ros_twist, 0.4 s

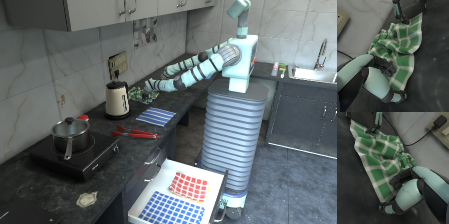R 624 -59 838, 3 2 -100, 82 57 4, 45, tips 13 11 104, 18 68 105, 3 68 105. L 607 150 833, 3 -3 -100, -82 57 -4, 45, tips 13 -10 104, 18 -68 105, 3 -68 105. Base. Camera -236 1621 1597, 37 -82 -45, -91 -42 2

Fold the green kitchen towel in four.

right_twist: {linear: {x: 0.001, y: -0.001, z: -0.006}, angular: {x: 0.00, y: 0.00, z: 0.00}}
right_gripper: {position: 0.045}
right_thumb: {thumb_x: 0.000, thumb_y: 0.000, thumb_z: 0.000}
right_index: {index_x: 0.000, index_y: 0.000, index_z: 0.000}
right_middle: {middle_x: 0.000, middle_y: 0.000, middle_z: 0.000}
left_twist: {linear: {x: 0.002, y: -0.001, z: 0.003}, angular: {x: 0.01, y: -0.01, z: 0.00}}
left_gripper: {position: 0.046}
left_thumb: {thumb_x: 0.001, thumb_y: 0.003, thumb_z: 0.002}
left_index: {index_x: 0.000, index_y: 0.000, index_z: 0.000}
left_middle: {middle_x: 0.000, middle_y: 0.000, middle_z: 0.000}
cmd_vel: {linear: {x: 0.000, y: 0.000}, angular: {z: 0.000}}
